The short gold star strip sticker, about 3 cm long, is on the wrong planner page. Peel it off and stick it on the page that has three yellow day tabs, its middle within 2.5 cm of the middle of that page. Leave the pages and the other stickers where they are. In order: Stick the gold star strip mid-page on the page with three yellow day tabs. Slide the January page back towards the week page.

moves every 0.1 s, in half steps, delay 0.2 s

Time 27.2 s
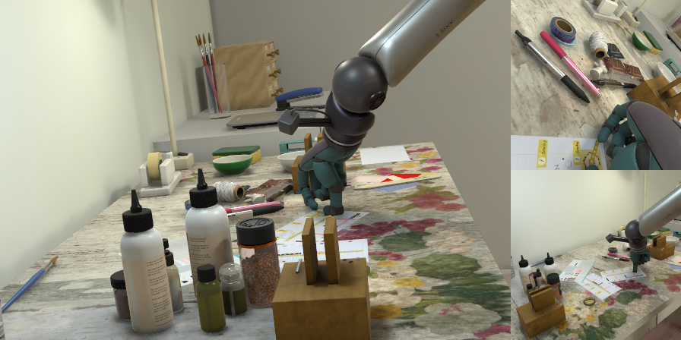C511 R516576531500600501458499591017t517524606i517569607m506543574r490540566l478539560e602471506

Rt500501499
hold
Rt500501500
hold
hold
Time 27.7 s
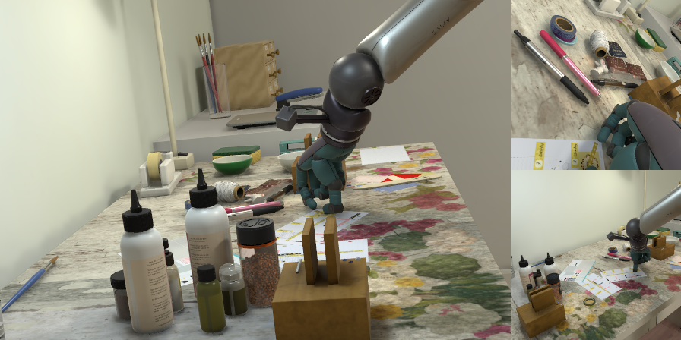C511 R516576531501600498458502591018t517524606i517570608m506543574r490540566l478539560e603472507

R500502498
R500504498
hold
hold
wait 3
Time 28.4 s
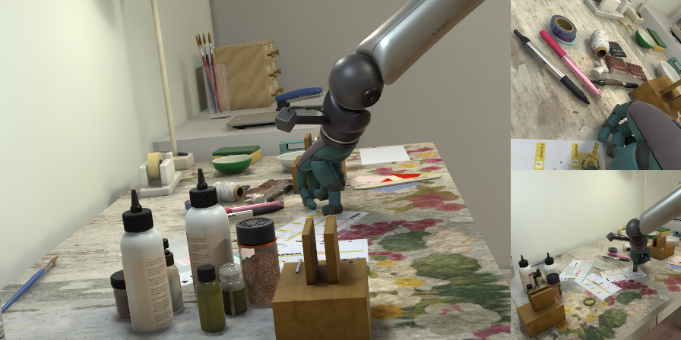C511 R516576531501600498458502591017t517524606i517569607m506543574r490540566l478539560e602473507

R502502496502500500500i499501502
R502502496504500502500
hold
hold
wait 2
